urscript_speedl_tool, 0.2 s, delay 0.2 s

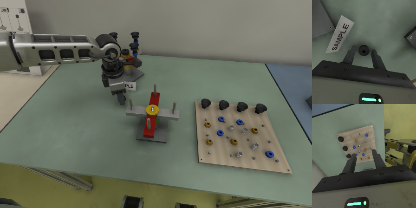R 332 197 176, 0 100 0, -12 0 -99, 47. L -138 427 380, -1 100 0, 28 1 -96, 46. Base. Camera 1249, 0 78 63, 100 0 0

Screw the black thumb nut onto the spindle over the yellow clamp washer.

speedl(in_tool([0.000, 0.000, 0.000, 0.00, 0.00, 0.00]), a=5) # right
rq_move(147) # right
speedl(in_tool([0.000, 0.000, 0.000, -0.01, 0.02, 0.00]), a=5) # left
rq_move(147) # left
set_base([0.000, 0.000, 0.00])
